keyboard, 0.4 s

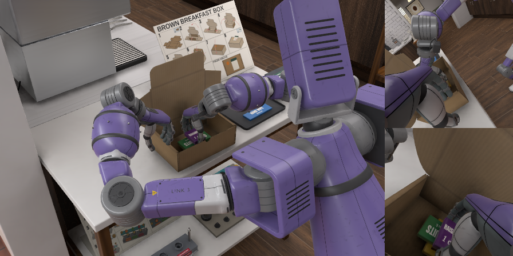R -11 874 1111, 0 100 0, -59 0 81, 59, tips 15 8 124, 21 82 125, 4 82 125, -13 82 122. L -109 791 968, 0 100 0, -81 0 -59, 36, tips 15 -21 124, 21 -72 125, 4 -73 125, -12 -73 121. Base. Camera 1783, -1 60 80, 100 2 0

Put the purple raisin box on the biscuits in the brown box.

R> f4 x14 thumb 0 -8 1 index 0 3 1
